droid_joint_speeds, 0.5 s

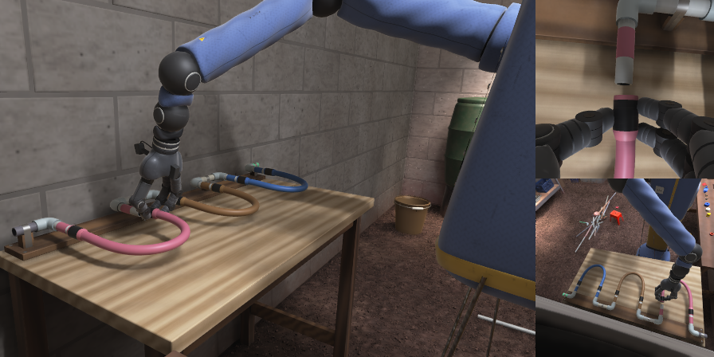R joints 110 -9 -124 85 -57 2 -96, 825 238 70, 36 -1 -93, 17 -98 8, 20, tips 0 -21 175, 15 21 178, -15 22 178. Torso joints 624. Base. Camera -27 760 395, 65 -72 -24, -74 -67 4

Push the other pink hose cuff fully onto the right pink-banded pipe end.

[-0.03, -0.04, -0.01, -0.06, -0.02, -0.02, 0.05, 0.97, 0.000, 0.000, 0.000, 0.000, 0.000, 0.000, 0.000, 0.000, 0.000, 0.000, 0.000, 0.000, 0.000]
